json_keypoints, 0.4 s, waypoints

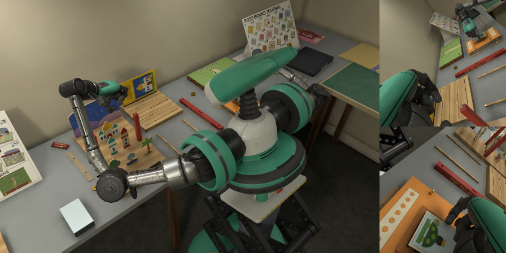R 399 -315 43, -2 0 -100, -1 100 0, 34, tips 15 14 111, 15 80 112, 7 45 64, -10 43 57, -22 42 51. L 480 287 266, 6 -26 -96, -23 94 -27, 17, tips 17 -24 107, 17 -69 108, 6 -43 74, -10 -41 66, -21 -39 60. Base. Camera -374 664 992, 56 -47 -68, -65 -76 0
{"right": {"points": [401.4, -315.3, 163.0, 399.5, -341.6, 42.9, 399.0, -287.9, 43.2], "thumb": [15.0, 13.6, 111.4], "index": [15.4, 79.6, 111.6], "middle": [6.8, 45.0, 63.9], "ring": [-9.7, 42.9, 56.6], "little": [-22.1, 42.1, 51.1]}, "left": {"points": [472.1, 318.4, 381.3, 475.3, 304.2, 260.8, 483.8, 269.4, 270.8], "thumb": [16.8, -24.2, 106.6], "index": [16.9, -69.2, 107.8], "middle": [6.4, -43.4, 73.7], "ring": [-9.9, -40.6, 66.3], "little": [-21.1, -38.7, 59.8]}, "base": [0.0, 0.0, 0.000]}

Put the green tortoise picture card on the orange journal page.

{"right": {"points": [402.6, -314.1, 153.6, 400.7, -332.7, 33.5, 400.4, -294.2, 33.7], "thumb": [15.1, 21.7, 110.1], "index": [16.3, 71.7, 109.8], "middle": [6.9, 45.0, 63.8], "ring": [-9.8, 43.1, 56.5], "little": [-21.8, 42.1, 51.0]}, "left": {"points": [472.4, 318.4, 381.5, 475.5, 304.3, 260.9, 484.0, 269.4, 271.0], "middle": [6.4, -43.1, 73.3], "ring": [-9.9, -40.7, 65.7], "little": [-20.8, -38.7, 59.8]}}
